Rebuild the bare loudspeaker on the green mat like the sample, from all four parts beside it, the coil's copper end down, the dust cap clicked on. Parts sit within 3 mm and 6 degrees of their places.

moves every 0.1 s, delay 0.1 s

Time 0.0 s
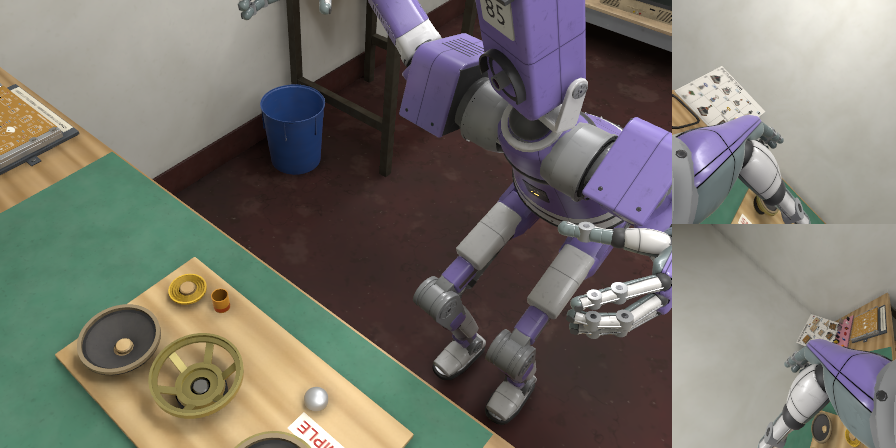C546 R481598447468509406406504533096t515488623i521606624m504606625r487607622e510625550 L562628357402512514515506599096t515512623i521394624m504394625r487393622e649689363

hold
B500499500
B502495500
B504490500
B506485500
B507481500
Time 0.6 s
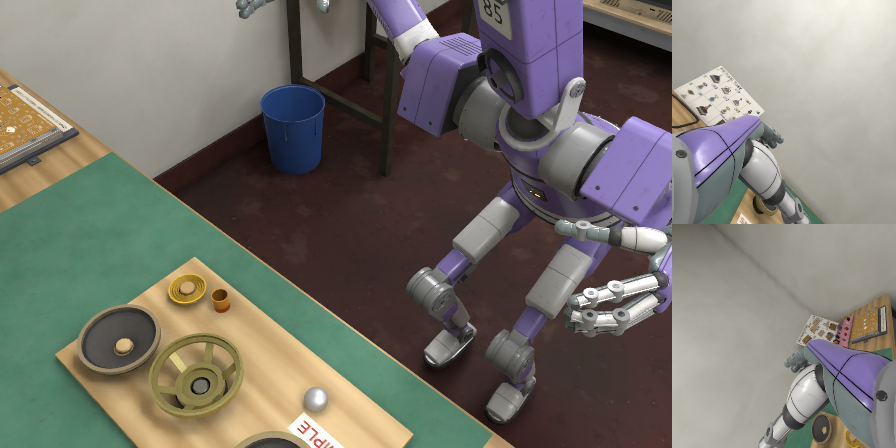C546 R477598449468509406406504533096t515488623i521606624m504606625r487607622e506625552 L559628359402512514515506599096t515512623i521394624m504394625r487393622e645689365

B509477500
B510473500
B511469500
B512466500
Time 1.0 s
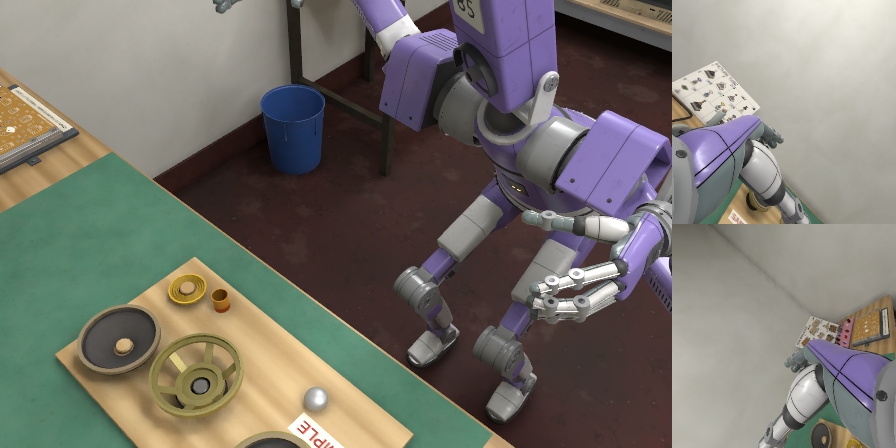C546 R468598453468509406406504533096t515488623i521606624m504606625r487607622e496625557 L550628363402512514515506599096t515512623i521394624m504394625r487393622e634689370

B513464500
B514463500
B514463500
B514462500
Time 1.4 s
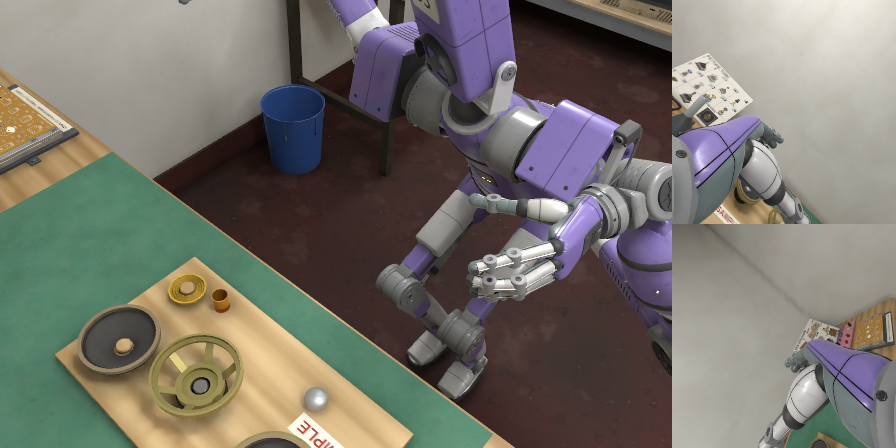C546 R453599460468509406406504533096t515488623i521606624m504606625r487607622e481625564 L535628370402512514515506599096t515512623i521394624m504394625r487393622e619689377

B514462500
B513464499
B513465499
B512468500
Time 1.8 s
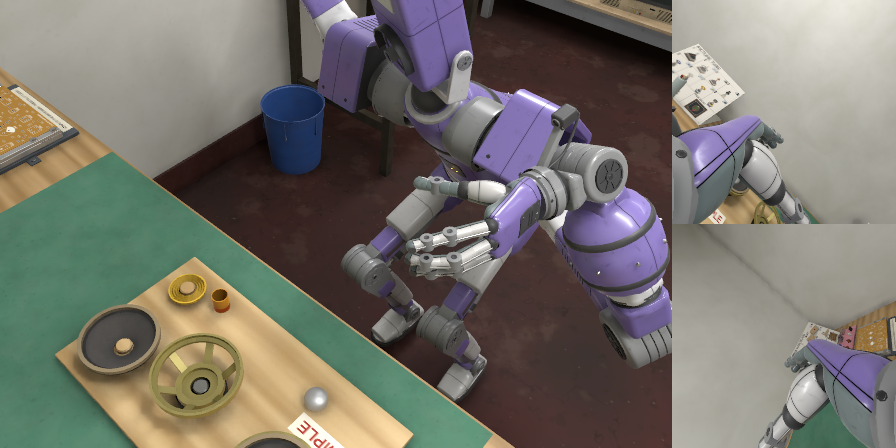C546 R438598468468509406406504533096t515488623i521606624m504606625r487607622e466625572 L519628378402512514515506599096t515512623i521394624m504394625r487393622e604689384

B511471500
B510474500
B508479500
B506483500
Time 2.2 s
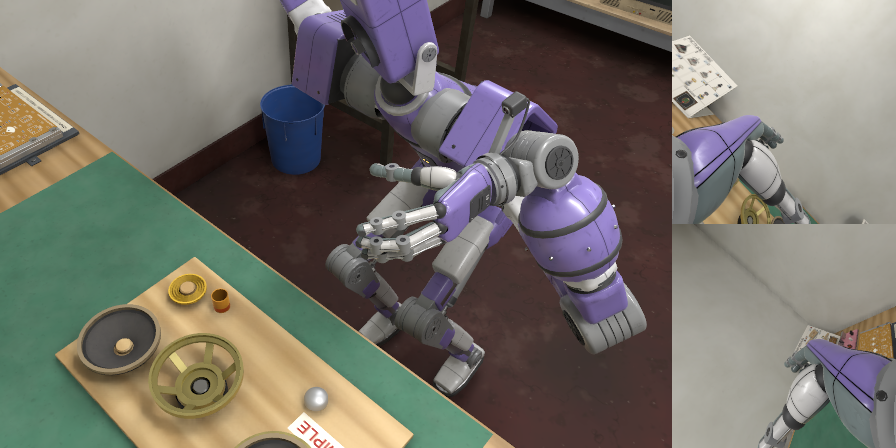C546 R425599474468509406406504533096t515488623i521606624m504606625r487607622e455625577 L506628384402512514515506599096t515512623i521394624m504394625r487393622e593689389

B505487500
B503492500
hold
hold
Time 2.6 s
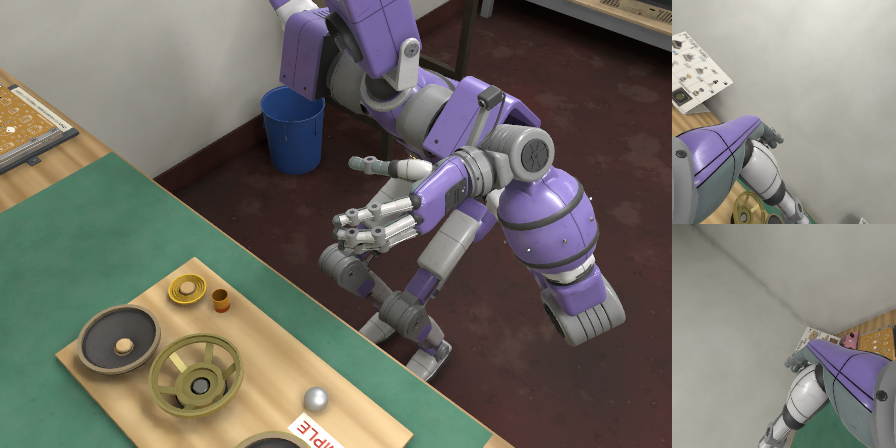C546 R422599475468509406406504533096t515488623i521606624m504606625r487607622e451625578 L503628385402512514515506599096t515512623i521394624m504394625r487393622e590689391

hold
hold
hold
Lm500502500
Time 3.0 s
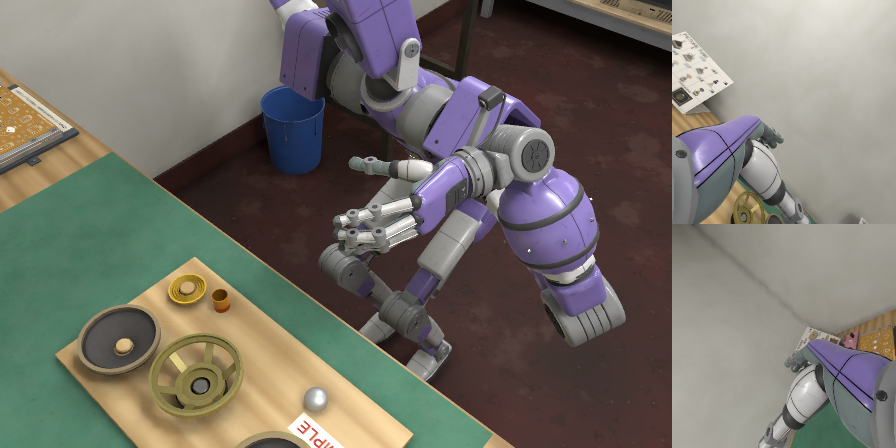C546 R422599475468509406406504533096t515488623i521606624m504606625r487607622e451625578 L503628385402512514515506599096t515512623i521394624m504394625r487393622e590689391

Li498500500m500519499r500511501
Li496500500m500544485r500542494
Li495500500m502554462r502563467
Lm502540457r503550448
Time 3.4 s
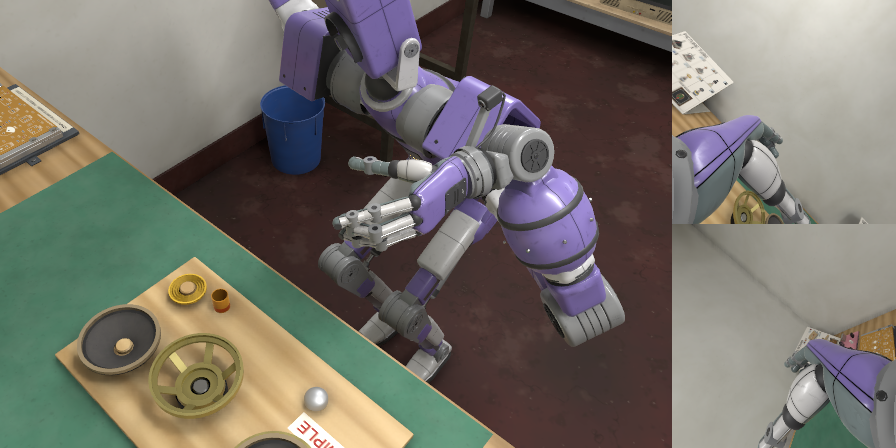C546 R422599475468509406406504533096t515488623i521606624m504606625r487607622e451625578 L503628385402512514515506599076t515512623i517395624m505448598r488451601e590689391

Li498500500m502517470r502522457
Lr501502478
Lm500501494r500500492
Li500501500m500500495r500500496
